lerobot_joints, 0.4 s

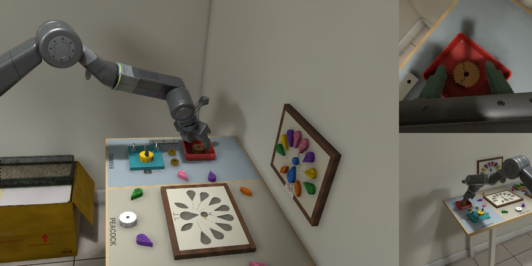R joints -30 70 37 23 43 139, 775 410 40, 30 48 -82, 85 -53 0, 60. Torso joints 410. Camera 771 -696 680, 0 88 -48, 99 5 10
{"j1.pos": -29.9, "j2.pos": 70.1, "j3.pos": 37.1, "j4.pos": 22.8, "j5.pos": 43.5, "j6.pos": 139.3, "grip.pos": 55, "t1.pos": 410.1}

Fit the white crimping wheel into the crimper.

{"j1.pos": -28.6, "j2.pos": 63.5, "j3.pos": 44.1, "j4.pos": 22.6, "j5.pos": 43.0, "j6.pos": 139.8, "grip.pos": 55, "t1.pos": 410.1}
